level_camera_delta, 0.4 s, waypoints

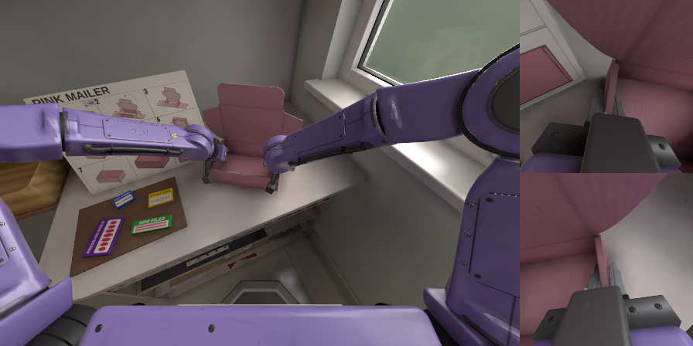R 71 471 414, 10 82 57, 99 -1 -17, 14. L -146 475 451, 9 84 54, 99 0 -17, 14. Base. Head 0 52. Camera 499, 0 78 62, 100 0 0

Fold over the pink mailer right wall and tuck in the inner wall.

R500520503499500500496 L500510502503500499497 B500500500
